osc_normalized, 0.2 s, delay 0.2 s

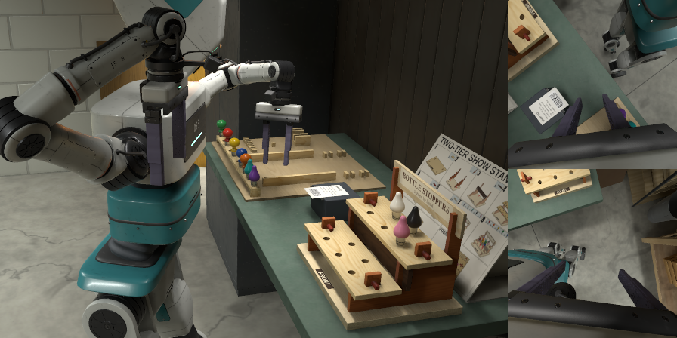R 179 -320 372, 0 0 -100, 0 -100 0, 128. L 310 292 161, -1 -19 -98, -100 8 -1, 50. Base. Camera 504 -1326 786, -15 92 -37, 99 17 2

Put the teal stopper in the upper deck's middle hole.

[0.000, 0.000, 0.000, 0.000, 0.000, 0.000, -1.00, -0.162, 0.239, -0.041, -0.136, -0.013, 0.199, 0.22, 0.000, 0.000, 0.000]
